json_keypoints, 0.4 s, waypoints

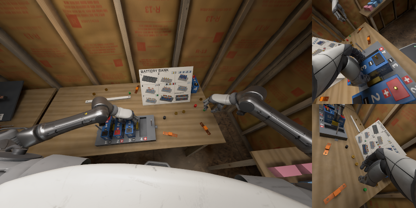R 507 -301 193, 0 0 -100, 55 83 0, 21, tips 15 32 134, 26 69 135, 7 70 135, -11 43 71. L 405 210 110, 0 0 -100, -21 98 0, 44, tips 14 -21 134, 27 -81 135, 8 -82 135, -11 -46 60. Base. Head 5 55. Camera 126 7 759, 57 5 -82, 9 -100 0
{"right": {"points": [507.1, -301.4, 313.4, 495.7, -318.5, 193.4, 518.5, -283.9, 193.4], "thumb": [15.5, 31.7, 133.9], "index": [25.9, 69.2, 134.9], "middle": [6.7, 69.5, 134.8], "ring": [-11.0, 43.5, 70.9]}, "left": {"points": [404.5, 210.4, 230.4, 397.8, 241.6, 110.4, 411.2, 179.1, 110.4], "thumb": [13.8, -21.3, 133.8], "index": [26.8, -81.1, 135.4], "middle": [8.4, -81.8, 135.3], "ring": [-10.8, -46.3, 60.2]}, "base": [0.0, 0.0, 0.000], "head": [0.093, 0.961]}

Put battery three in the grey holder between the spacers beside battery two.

{"right": {"points": [506.8, -301.3, 313.6, 495.6, -318.3, 193.6, 518.2, -284.0, 193.6], "thumb": [15.6, 32.3, 133.9], "index": [25.8, 69.0, 134.9], "ring": [-11.0, 43.6, 70.6]}, "left": {"points": [404.1, 209.8, 214.5, 399.0, 233.8, 94.5, 409.4, 185.7, 94.6], "thumb": [23.8, -76.3, 106.8], "index": [22.7, -50.7, 126.1], "middle": [6.0, -52.7, 124.0], "ring": [-10.8, -46.0, 60.5]}, "base": [-0.1, 0.1, 0.000], "head": [0.095, 0.961]}
